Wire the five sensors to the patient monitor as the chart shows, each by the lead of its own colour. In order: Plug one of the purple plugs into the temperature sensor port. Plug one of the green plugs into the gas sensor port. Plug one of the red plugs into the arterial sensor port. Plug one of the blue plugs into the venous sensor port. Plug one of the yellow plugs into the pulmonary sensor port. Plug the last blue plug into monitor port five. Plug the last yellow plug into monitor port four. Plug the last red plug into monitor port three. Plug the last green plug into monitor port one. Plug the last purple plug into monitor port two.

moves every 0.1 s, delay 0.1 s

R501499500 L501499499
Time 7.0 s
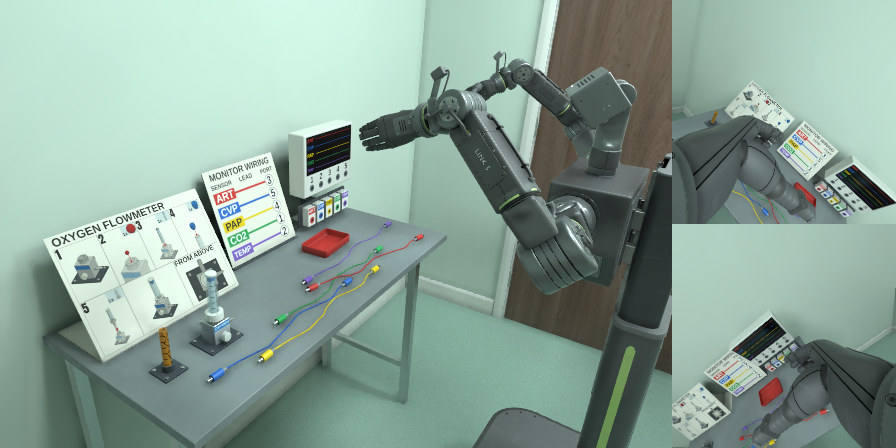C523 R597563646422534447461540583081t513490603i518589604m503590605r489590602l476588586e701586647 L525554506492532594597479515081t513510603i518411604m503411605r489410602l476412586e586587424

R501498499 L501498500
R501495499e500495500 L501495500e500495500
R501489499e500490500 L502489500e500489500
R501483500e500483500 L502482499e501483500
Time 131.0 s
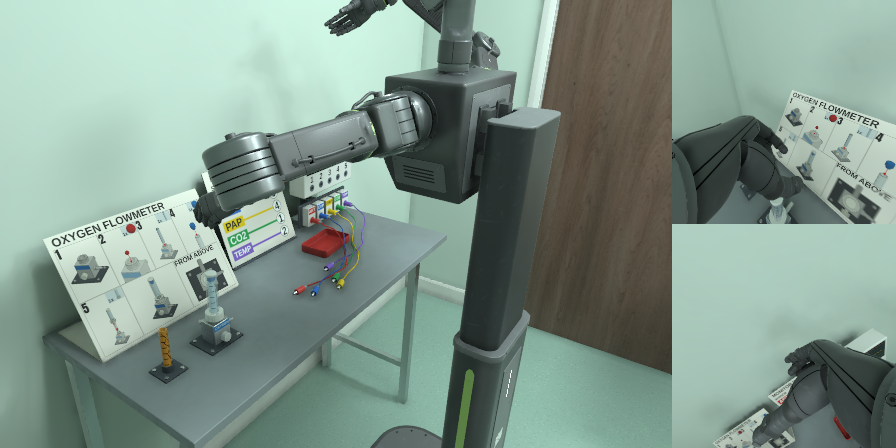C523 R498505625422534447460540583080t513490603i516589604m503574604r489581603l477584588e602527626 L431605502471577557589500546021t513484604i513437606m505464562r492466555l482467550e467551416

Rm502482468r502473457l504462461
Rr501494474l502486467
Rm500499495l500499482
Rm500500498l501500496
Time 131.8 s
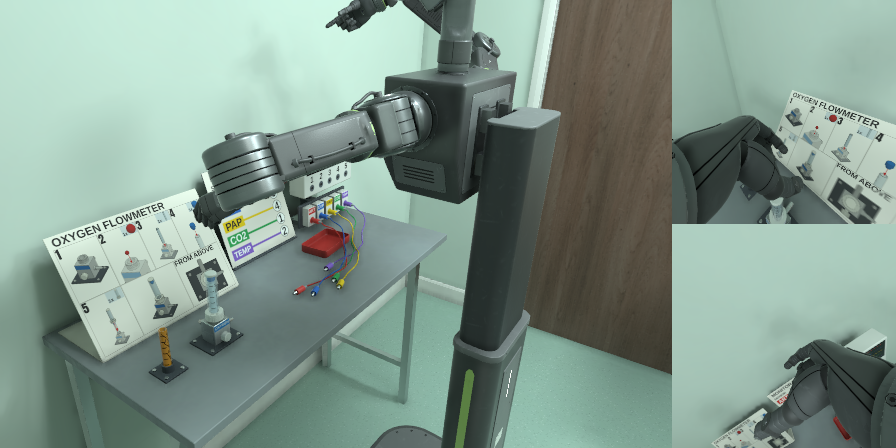C523 R498507625423535447461539583048t513497605i513577605m505537562r491534556l482532550e602527626 L431605502471577557589500546021t513484604i513437606m505464562r492466555l482467550e467551416

R493552486509499495500t500512500i500487500
R492564482511498494500t500512500i500488500
R491571480512497493500t500511500i500495500
R492575478513495493500t500510500i500495500e502515502
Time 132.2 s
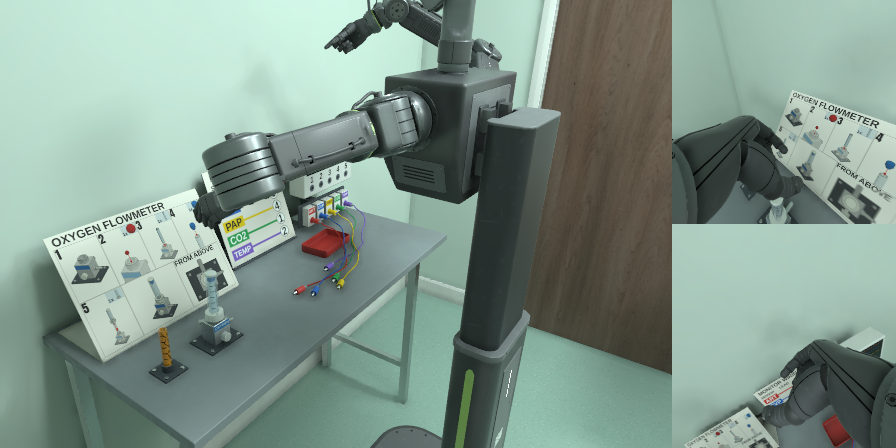C523 R495525620425544450462532587025t513512605i513562605m505537562r491534556l482532550e604532627 L431605502471577557589500546021t513484604i513437606m505464562r492466555l482467550e467551416

R492576477513494492500t500501500i500496500e499514503
R493577476513492493500t501514497i502480495m500500498r500500498l500501499e495514503
R493577476513491493500t500502500i500499500m499500500r500501500l500501500e491514504
R494576475513490493500t500510498i501494498m499500500r500500499e489515505
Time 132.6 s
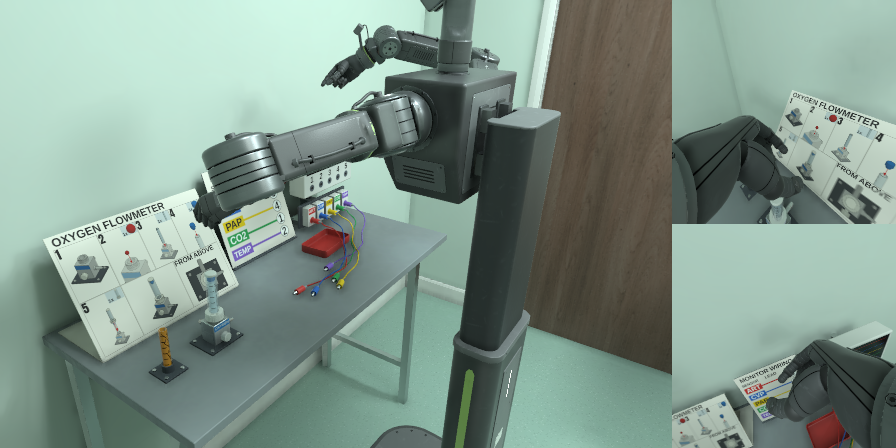C523 R492551613433558453458523588008t513523604i514549603m505537561r491534555l482533550e604537627 L431605502471577557589500546021t513484604i513437606m505464562r492466555l482467550e467551416

R495576474512489493500t499497501i499509502m500500501r500500501e485515505
R496575473512487494500
R496576473511486494500l500499500
R497576472511485495500
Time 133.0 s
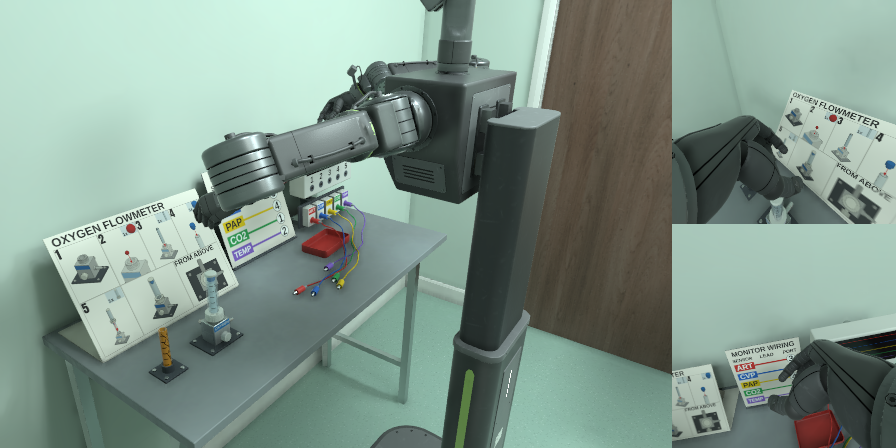C523 R490574606443568454449515585011t513522604i513556605m505537562r492534555l482533550e600542629 L431605502471577557589500546021t513484604i513437606m505464562r492466555l482467550e467551416

R498575471510484496500
R499575470509484496500e474528501
R500575469508483497500e474531499
R501575468508482497500e473533497
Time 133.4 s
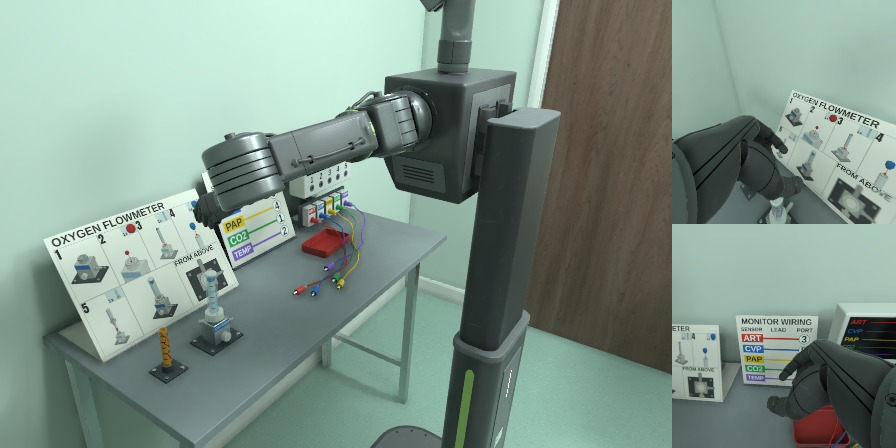C523 R489599597455576453435508576014t512521604i513558605m505537562r492534556l482532550e592551630 L431605502471577557589500546021t513484604i513437606m505464562r492466555l482467550e467551416

R501574467507481498500e474535495
R502574467506480499500e475538492
R503573466505479500500e476538490
R504573466504479501500e477540487
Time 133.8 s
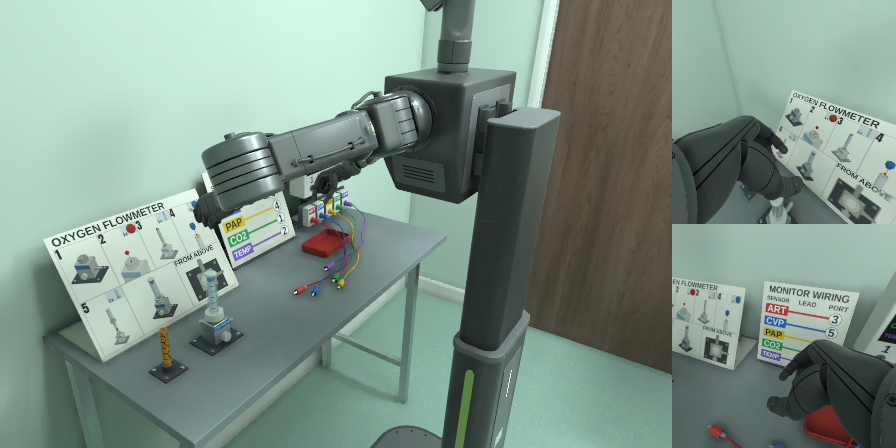C523 R489628584469582451419504558014t512521604i513558605m505537562r492534556l482532550e583562629 L431605502471577557589500546021t513484604i513437606m505464562r492466555l482467550e467551416

R504572465503479501500
R504569466502480502500
R504562468501483502500
R503550473501487502500
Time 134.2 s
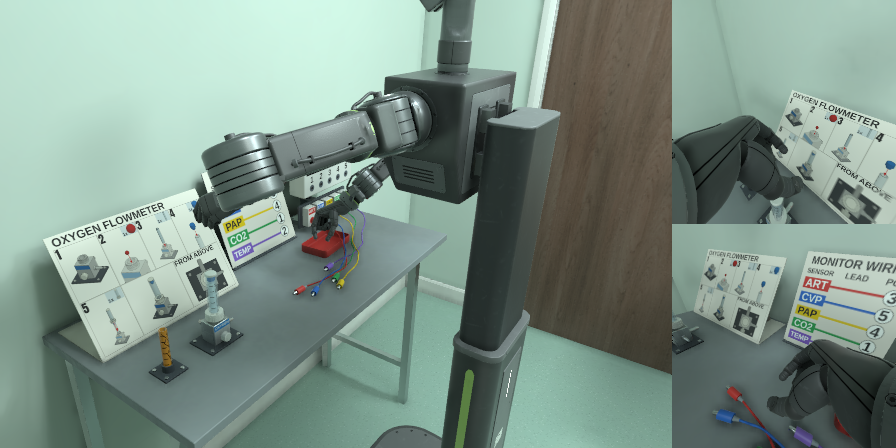C523 R490652573480583448407501537014t512521604i513558605m505537562r492534556l482532550e576576624 L431605502471577557589500546021t513484604i513437606m505464562r492466555l482467550e467551416

R502537479500492501500
R500524486
R500513492
R500506497
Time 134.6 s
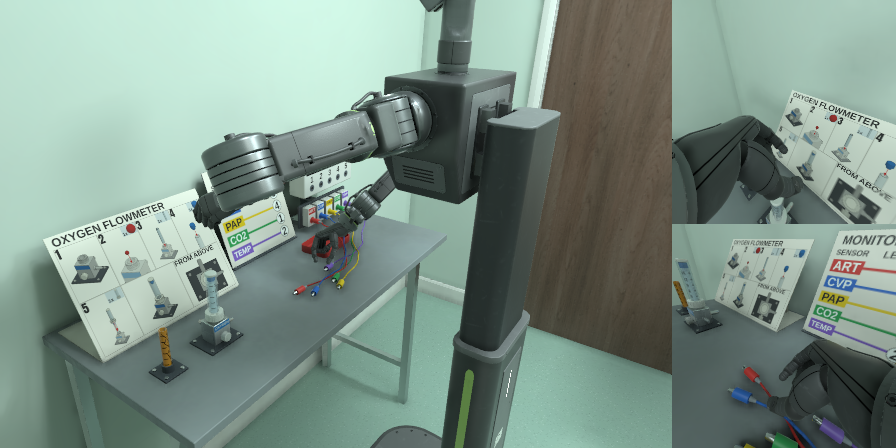C523 R491664566484583446404500528014t512521604i513558605m505537562r492534556l482532550e573587618 L431605502471577557589500546021t513484604i513437606m505464562r492466555l482467550e467551416

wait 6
R502499500
hold
hold
hold
R500502497
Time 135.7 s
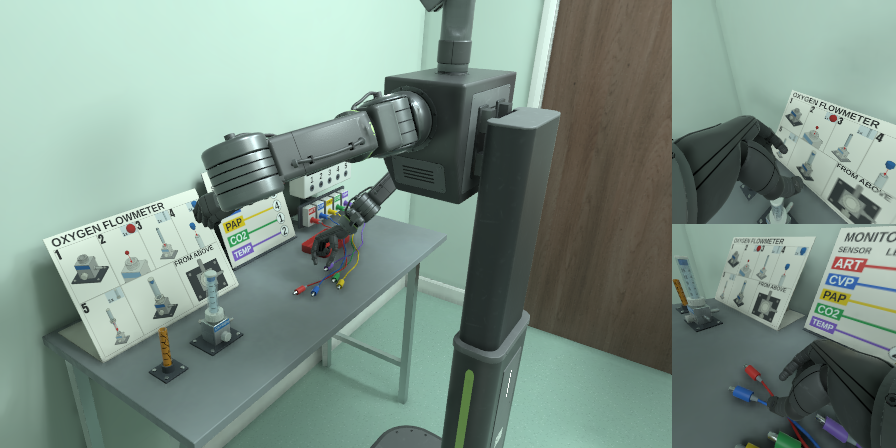C523 R491665565484583446404500528014t512521604i513558605m505537562r492534556l482532550e572588617 L431605502471577557589500546021t513484604i513437606m505464562r492466555l482467550e467551416

R498506492
R496512485501499500500
R494517479
R493521476
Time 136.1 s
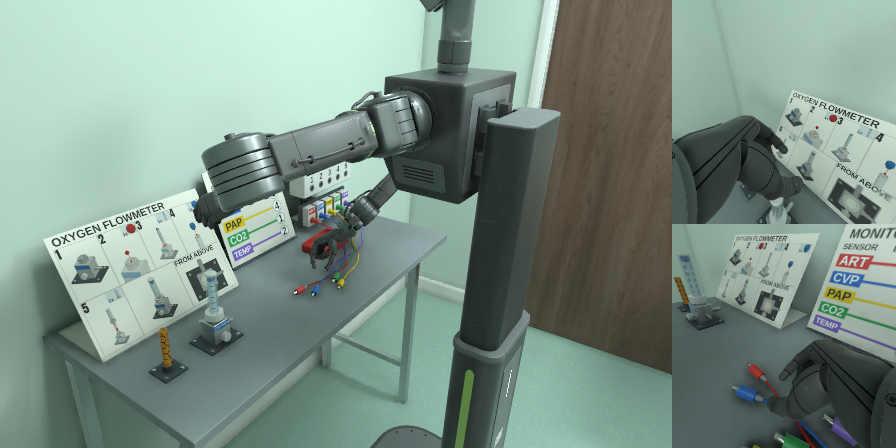C523 R490667563485583446404500528014t512521604i513558605m505537562r492534556l482532550e571590615 L431605502471577557589500546021t513484604i513437606m505464562r492466555l482467550e467551416

R493522475
R495521479500500501500e491519480
R497519485e493516483
R499516491e496512486
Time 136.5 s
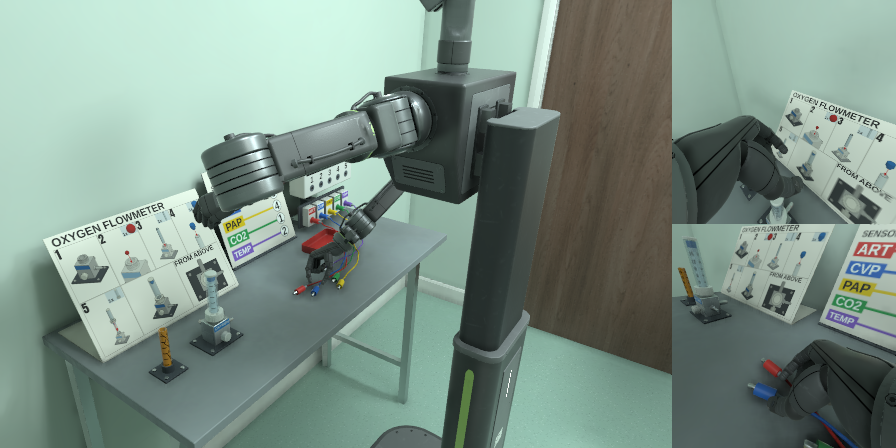C523 R487675555485583446404500527014t512521604i513558605m505537562r492534556l482532550e568597608 L431605502471577557589500546021t513484604i513437606m505464562r492466555l482467550e467551416

R500513495e498510490
R500508498e499506493
R501505499e500504496
R501502500e500502498
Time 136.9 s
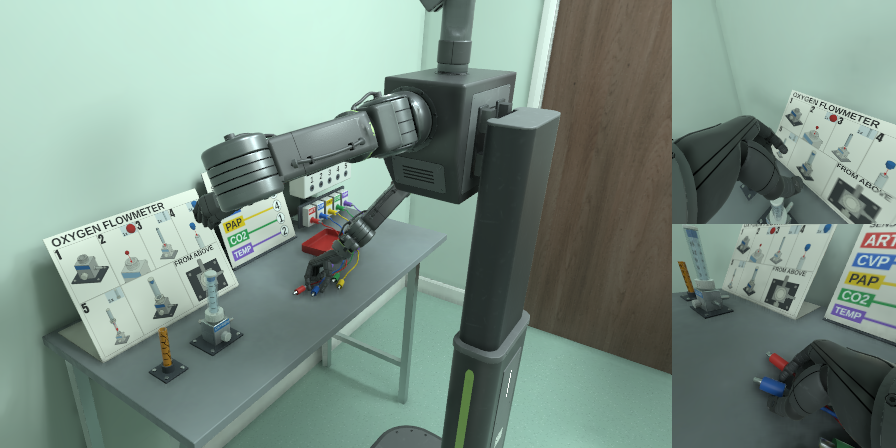C523 R486679553484583446404500527014t513521605i513558605m505537562r492534556l482532550e567601605 L431605502471577557589500546021t513484604i513437606m505464562r492466555l482467550e467551416

Re500501498
hold
hold
hold
hold
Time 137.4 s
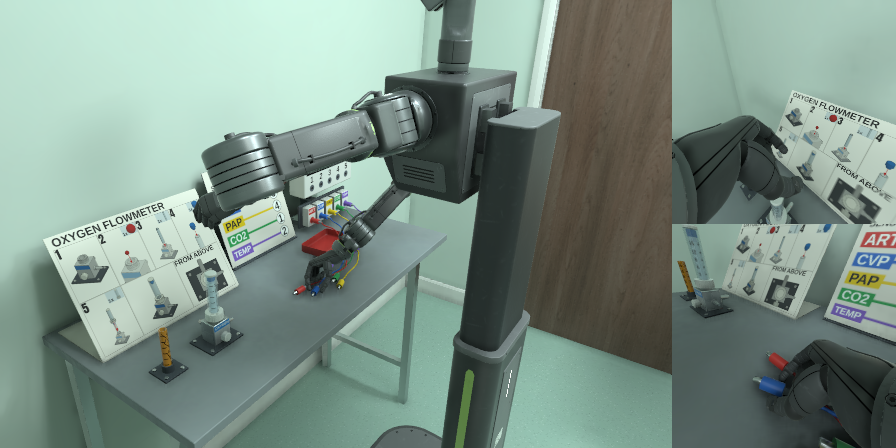C523 R487680553485583446404500527014t513521604i513558605m505537562r492534556l482532550e567601604 L431605502471577557589500546021t513484604i513437606m505464562r492466555l482467550e467551416

R501499499t499505500i500495500
R501497498
Rt499505500i500495500
R500497498t500505500i501495500
Ri501495500
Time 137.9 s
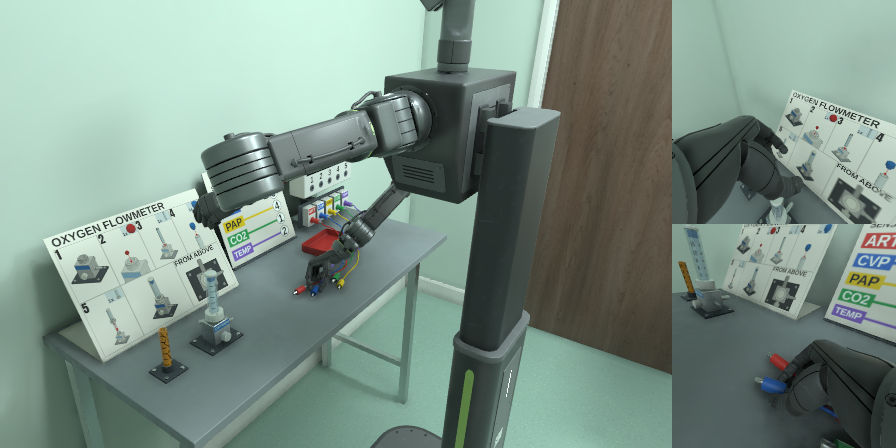C523 R486679552485583446404500527007t513525605i513553606m505537562r492534556l482532550e567601604 L431605502471577557589500546021t513484604i513437606m505464562r492466555l482467550e467551416

R501498498t500503499i500496499
R501496499500501500500t501509497i501491497m500500498r500500498l500501499
R501493500499502500500t501514495i502486495m500500497l501500498
R503486504499505499500t501515495i502486495r500500497l501500498
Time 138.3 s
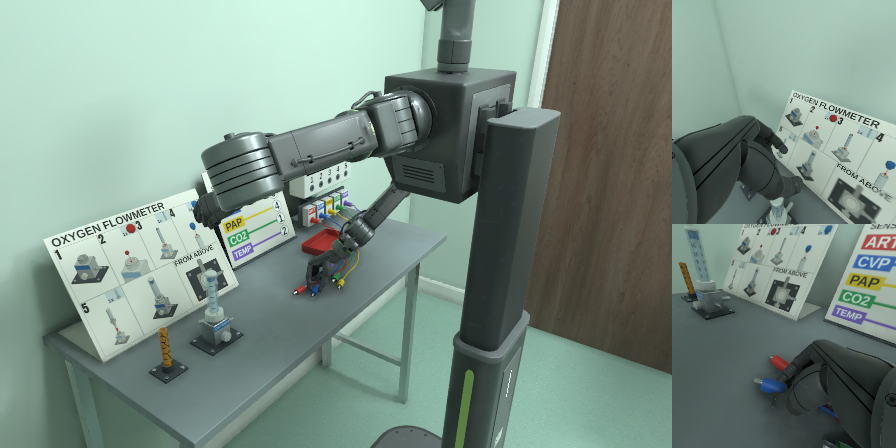C523 R486678552484583447404500528005t513526604i513551606m505537561r492534555l482533549e567601604 L431605502471577557589500546021t513484604i513437606m505464562r492466555l482467550e467551416

R505479509498508499500t502516495i503485494m500500497l501500498
R509473521497513499500r500500498l501500498
R514470534495517498500m500500497r500500498l500500498
R519469549494522498500r500500498l500500498
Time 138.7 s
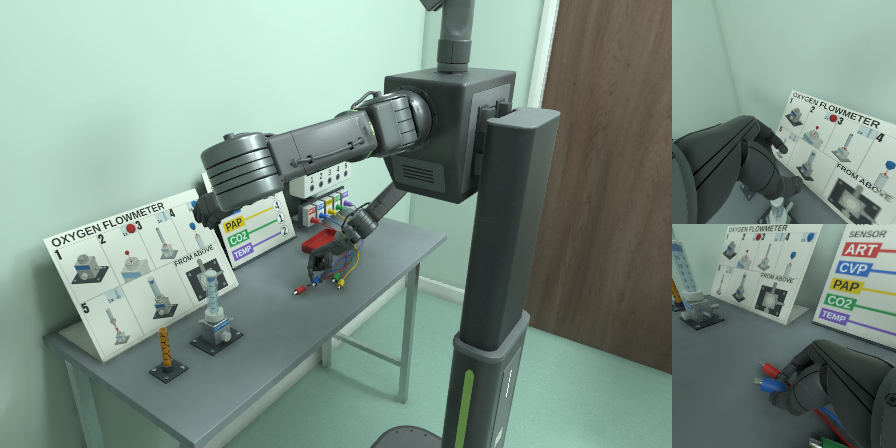C523 R488671556480582447407502538005t513527604i514551605m505537558r492534552l483533547e570598608 L431605502471577557589499546021t513484604i513437606m505464562r492466555l482467550e467551416

R523469560493525497500e544479524
R525470566493527497500m500500498r500500498l500501498e545476522
R526470569493528497500e544472520
R526469569493528497500e542470517
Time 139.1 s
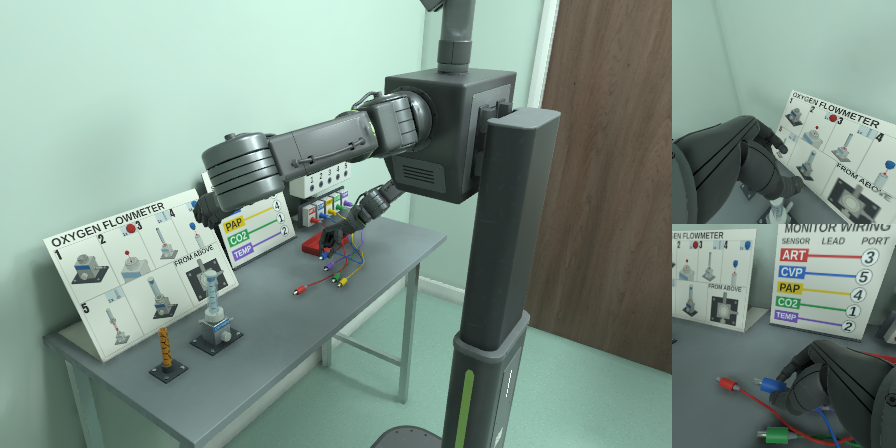C523 R494661576467579448422509562005t513527604i515551605m505537555r492533550l482533545e584592615 L431605502471577557589500546021t513484604i513437606m505464562r492466555l482467550e467551416

R526469569493528498500m500501498r500501498l500501499e539468515
R526469569494528498500
R526470569494528497500
R527472569493528497500
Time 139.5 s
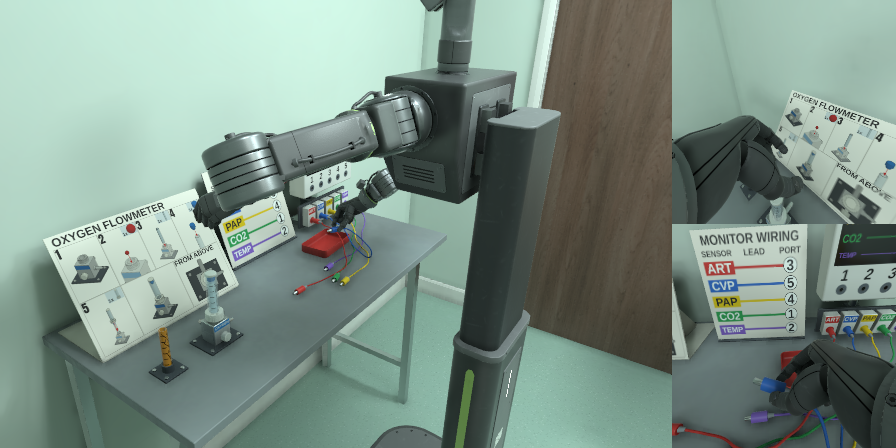C523 R503651599454576455446516583005t513527604i515551605m505538553r492534548l482535543e598582621 L431605502471577557589500546021t513484604i513437606m505464562r492466555l482467550e467551416

R526475569493528497500t503516495r500501499
R526480570493528497500
R527485571493528497500e516475504
R527490573493528497500
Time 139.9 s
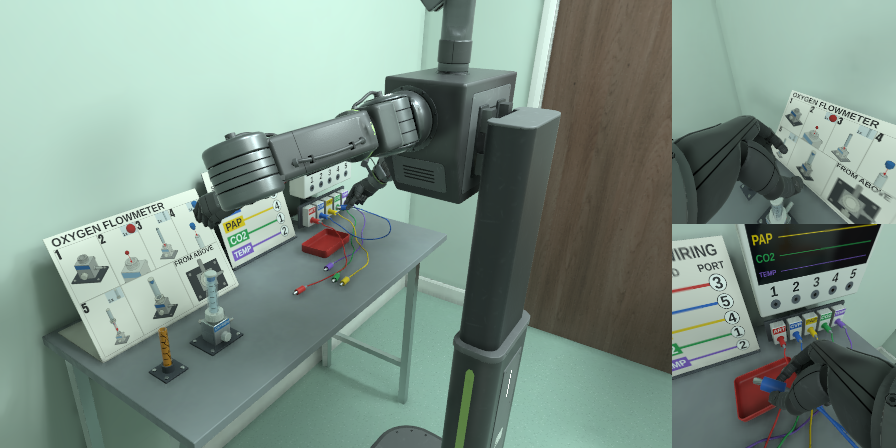C523 R511643623443575465476525594005t513527604i515551605m505538553r492535547l482535543e607572623 L431605502471577557589500546021t513484604i513437606m505464562r492466555l482467550e467551416

R527492573494528497500
R527493573494528497500
R527493573494528497500
R527493574493529497500
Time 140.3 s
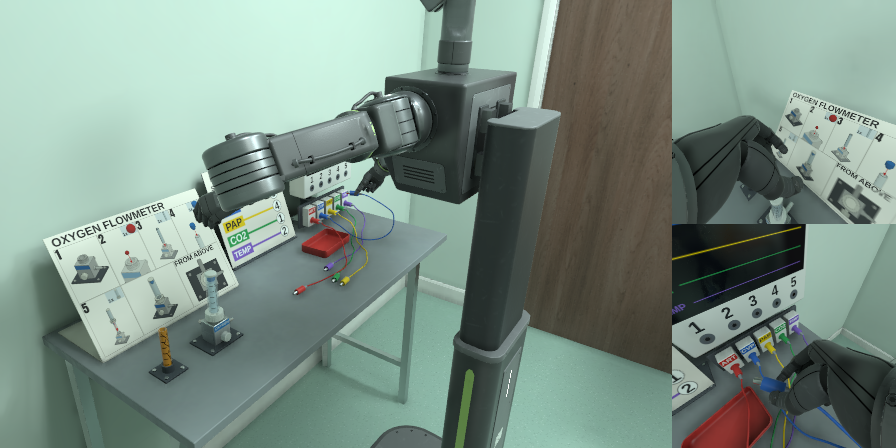C523 R518641645437574477503532595005t513527604i515551605m505538553r492535547l482535543e611565623 L431605502471577557589500546021t513484604i513437606m505464562r492466555l482467550e467551416

R526494573493528496500
R523495569494527497500
R519496564495524497500e479502506
R509499553496520497500
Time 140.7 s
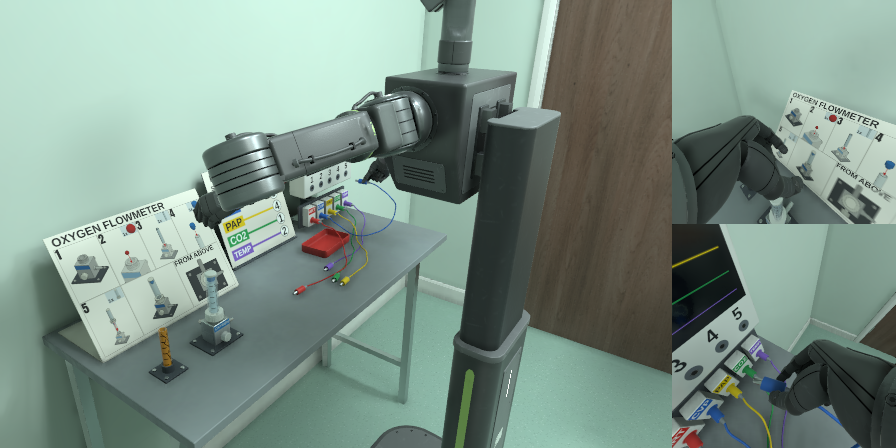C523 R528639673435576493537540584005t513527604i515551605m505538553r492535547l482535543e609564624 L431605502471577557589500546021t513484604i513437606m505464562r492466555l482467550e467551416

R500502542497515498500
R493504528498510498500
R489504517
R490503509
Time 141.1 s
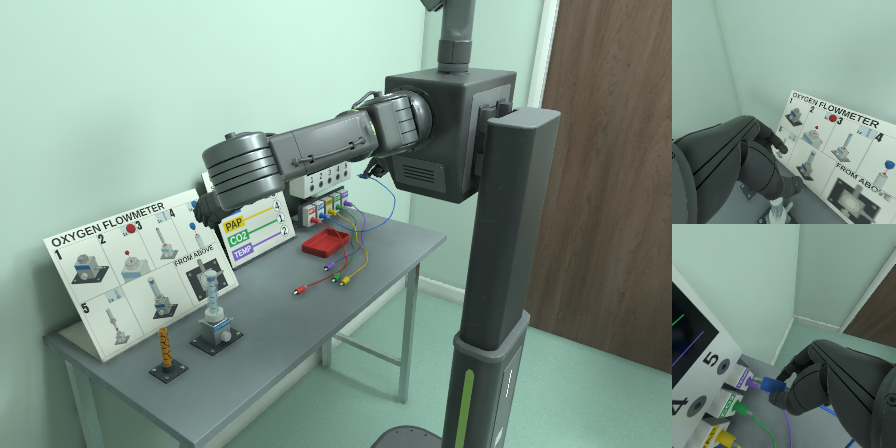C523 R529639686436577500551542575005t513527604i515551605m505538553r492535547l482535543e601566626 L431605502471577557589500546021t513484604i513437606m505464562r492466555l482467550e467551416

R492502505
R495501503
R497500502
hold
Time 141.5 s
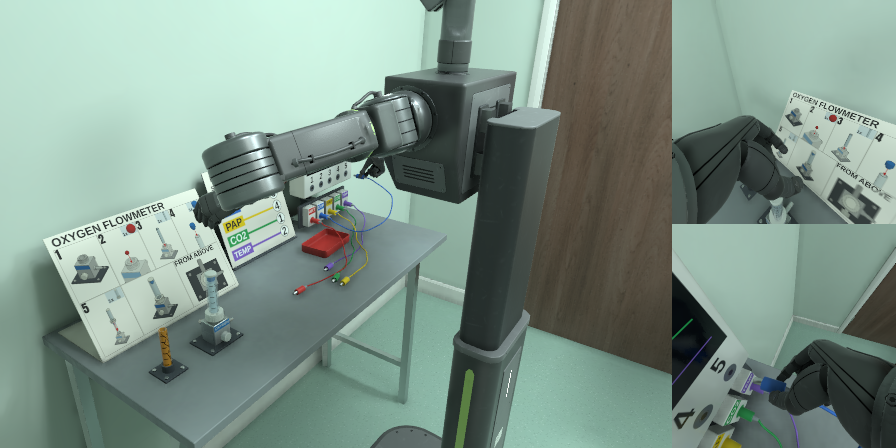C523 R526641689436577501553542574005t513527604i515551605m505538553r492535547l482535543e596568626 L431605502471577557589500546021t513484604i513437606m505464562r492466555l482467550e467551416

R499499500t504515495r499501500
hold
hold
hold
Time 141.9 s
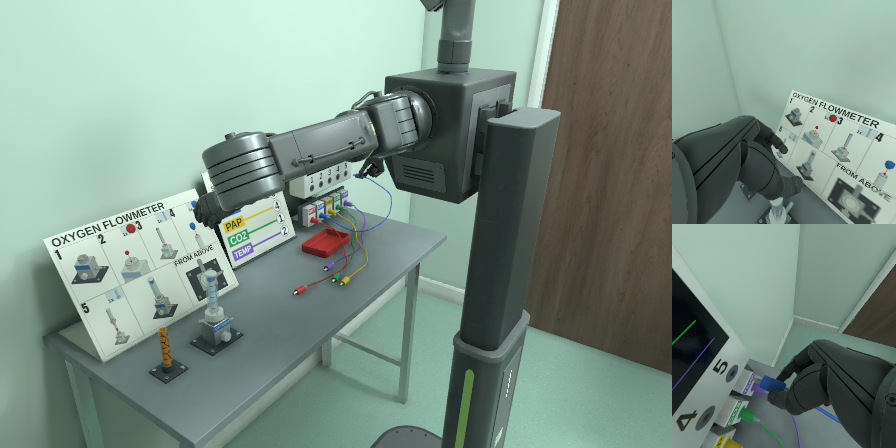C523 R525641690436577501553542574005t515527605i515551605m505538553r491536547l482535543e595569626 L431605502471577557589500546021t513484604i513437606m505464562r492466555l482467550e467551416

R501500499
Rt500516495
hold
R500500498
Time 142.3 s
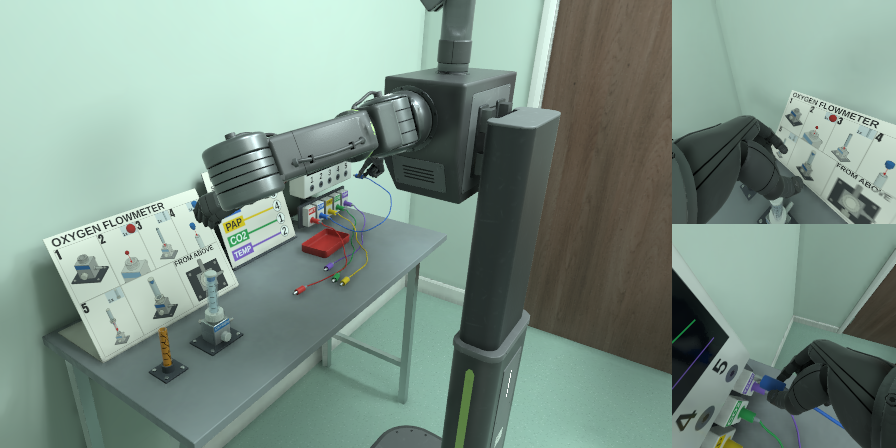C523 R525641690436577501553542574005t516527605i515551605m505538553r491536547l482535543e595569626 L431605502471577557589500546021t513484604i513437606m505464562r492466555l482467550e467551416

hold
hold
R501499499
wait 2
R499499500
R497499501
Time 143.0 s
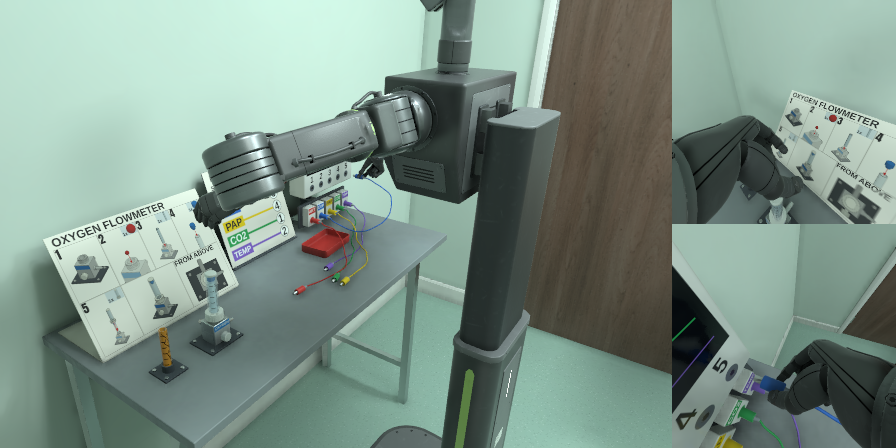C523 R525641689437577501553542574005t515527605i515551605m505538553r491536547l482535543e595569626 L431605502471577557589500546021t513484604i513437606m505464562r492466555l482467550e467551416

R493499503501500501500
R491499504
R489499505
R488499505
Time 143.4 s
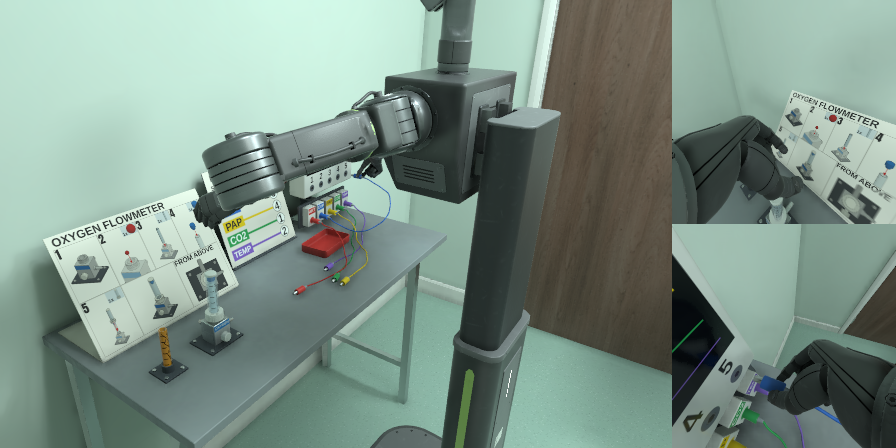C523 R523641690436577502552542574005t515527605i515551605m505538553r491536547l482535543e593569626 L431605502471577557589500546021t513484604i513437606m505464562r492466555l482467550e467551416

R489499505
R490499505
R493499504
R495499503
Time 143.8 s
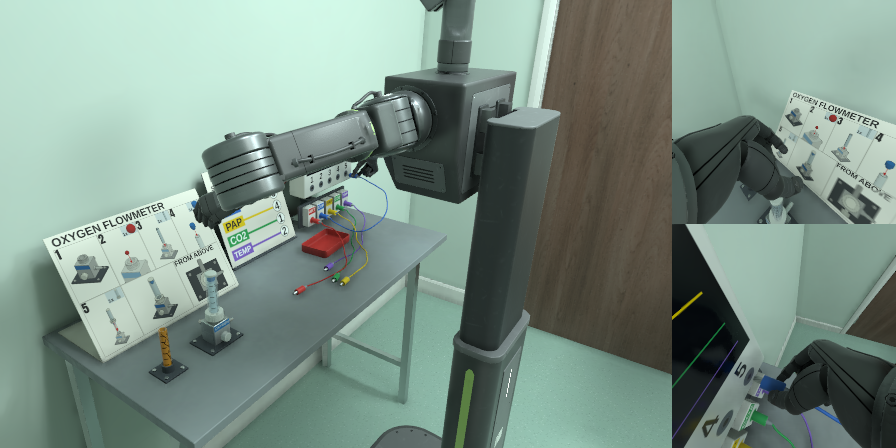C523 R519641692436577502552542574005t515527605i515551605m505538553r491536547l482535543e588571626 L431605502471577557589500546021t513484604i513437606m505464562r492466555l482467550e467551416

R497499502
hold
R498499500
R498499500
